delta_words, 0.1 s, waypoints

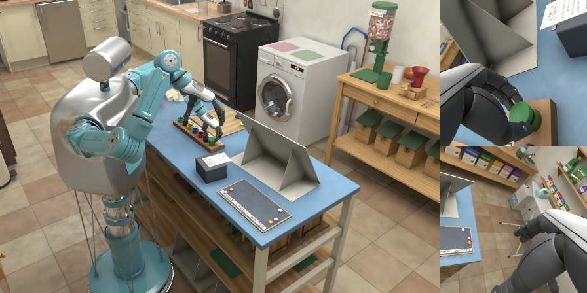R -56 603 1094, 0 100 0, 99 0 -15, 96, tips 15 -12 123, 21 106 124, 4 106 125. L -46 1024 1652, 0 100 0, -95 0 31, 28, tips 15 -25 124, 24 -69 125, 7 -69 125. Base. Camera 1090, 0 55 84, 100 0 0

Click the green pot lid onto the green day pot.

R down 1 tipaway 0 L down 8 tipaway 0 close 15t503470489i498516495m499515494 B500500500
